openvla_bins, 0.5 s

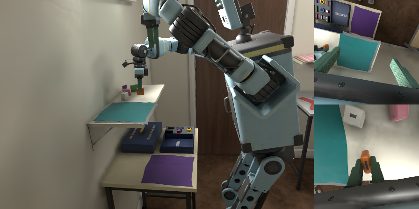R -95 -89 1285, -1 94 34, 1 -34 94, 17. L -12 -259 963, 7 93 35, -17 36 -92, 110. Base. Camera 751, -8 -93 -35

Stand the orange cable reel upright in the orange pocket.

171 83 134 129 135 131 34 128 128 128 128 128 128 255 128 128 128
